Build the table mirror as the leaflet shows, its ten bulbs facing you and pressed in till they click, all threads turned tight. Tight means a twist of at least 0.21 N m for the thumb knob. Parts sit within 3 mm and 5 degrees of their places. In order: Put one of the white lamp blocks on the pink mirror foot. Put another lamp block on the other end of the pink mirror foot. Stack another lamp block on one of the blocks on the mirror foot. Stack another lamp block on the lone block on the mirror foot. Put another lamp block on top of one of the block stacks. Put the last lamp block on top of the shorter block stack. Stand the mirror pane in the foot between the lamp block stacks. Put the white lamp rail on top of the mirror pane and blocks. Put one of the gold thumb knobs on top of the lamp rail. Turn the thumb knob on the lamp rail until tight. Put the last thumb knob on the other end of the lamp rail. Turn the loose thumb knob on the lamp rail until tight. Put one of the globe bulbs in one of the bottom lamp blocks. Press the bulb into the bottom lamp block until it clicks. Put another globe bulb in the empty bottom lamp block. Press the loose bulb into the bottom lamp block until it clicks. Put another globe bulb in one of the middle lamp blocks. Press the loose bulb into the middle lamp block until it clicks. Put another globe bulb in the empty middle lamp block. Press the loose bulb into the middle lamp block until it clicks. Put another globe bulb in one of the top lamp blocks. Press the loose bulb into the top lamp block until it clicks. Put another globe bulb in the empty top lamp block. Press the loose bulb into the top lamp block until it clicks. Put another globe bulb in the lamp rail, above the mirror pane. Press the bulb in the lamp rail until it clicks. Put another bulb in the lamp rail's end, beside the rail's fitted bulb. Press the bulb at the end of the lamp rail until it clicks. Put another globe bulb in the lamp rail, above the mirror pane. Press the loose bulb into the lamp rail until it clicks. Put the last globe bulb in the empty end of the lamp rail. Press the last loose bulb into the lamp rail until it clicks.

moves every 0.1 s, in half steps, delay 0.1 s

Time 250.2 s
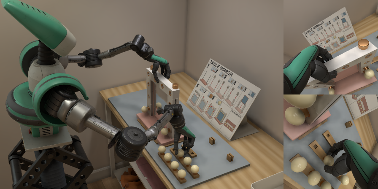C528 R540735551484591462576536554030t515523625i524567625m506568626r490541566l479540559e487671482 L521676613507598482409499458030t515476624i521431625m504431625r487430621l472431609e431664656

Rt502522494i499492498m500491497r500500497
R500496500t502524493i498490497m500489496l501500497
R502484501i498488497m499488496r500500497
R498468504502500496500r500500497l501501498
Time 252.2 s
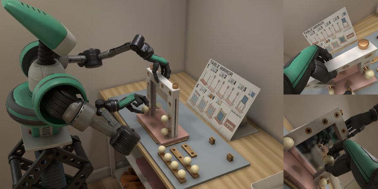C528 R496710611585552501546423545026t515526624i524567625m505567625r490542556l478542551e477694521 L521676613507598482409499458030t515476624i521431625m504431625r487430621l472431609e431664656

R465514616514498467500e420538599
R474512607513498468500e426520596
R496508578508498477500e447508566
R514506544
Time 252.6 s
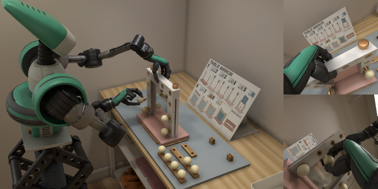C528 R491711632594533505529412538026t515526624i524567625m505567625r490542556l478542551e462699539 L521676613507598482409499458030t515476624i521431625m504431625r487430621l472431609e431664656

R518504518
R511502505500498500500
hold
hold
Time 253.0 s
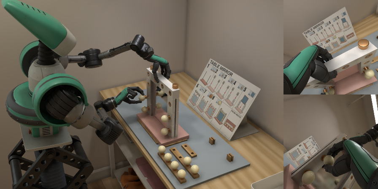C528 R494711634595532505528412538026t515526624i524567625m505567625r490542556l478542551e462699541 L521676613507598482409499458030t515476624i521431625m504431625r487430621l472431609e431664656

hold
hold
R502500501501500498500 Lt501472491r501502500l499502500
R503500499502500496500
hold
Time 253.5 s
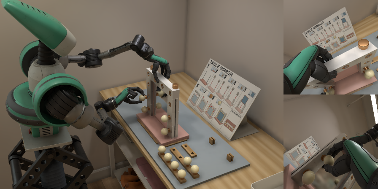C528 R494711634595531506527411537026t515526624i524567625m505567625r490542556l478542551e462699541 L521676613507598482409499458030t515476624i521431625m504431625r487430622l472431609e431664656

R502502501
R505500503
R507500503
R509500504
